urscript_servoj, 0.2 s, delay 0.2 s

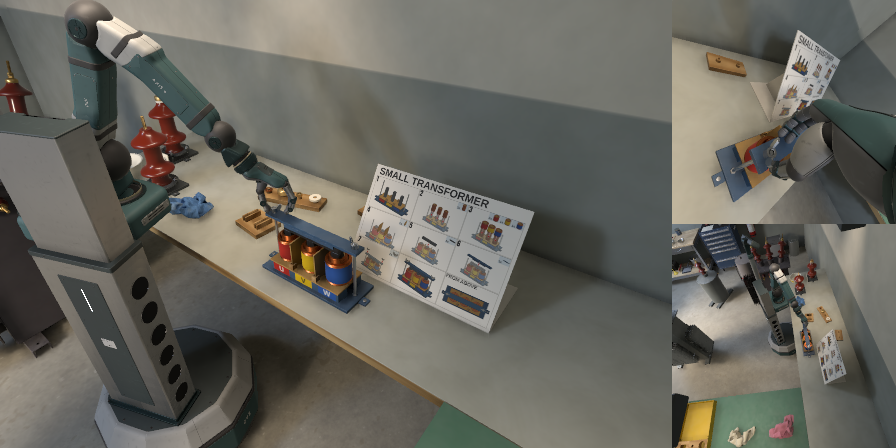R joints 80 8 134 1 0, 151 -435 189, 0 0 -100, 17 -98 0, 39, tips 9 21 123, 21 76 125, 4 75 125. Torso joints 598. Base. Camera -731 -926 814, 77 28 -57, 32 -95 -4
servoj([1.3968, 0.1335, 2.3460, 0.0128, -0.0001])
rq_move(151)
set_thumb([0.009, 0.021, 0.123])
set_index([0.021, 0.076, 0.125])
set_middle([0.004, 0.075, 0.125])
set_torso([0.598])
set_base([0.000, 0.000, 0.0000])

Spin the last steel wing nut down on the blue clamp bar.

servoj([1.3475, 0.1689, 2.2984, 0.0249, 0.0014])
rq_move(134)
set_thumb([0.016, 0.015, 0.125])
set_middle([0.004, 0.076, 0.125])
set_base([0.000, 0.000, 0.0002])
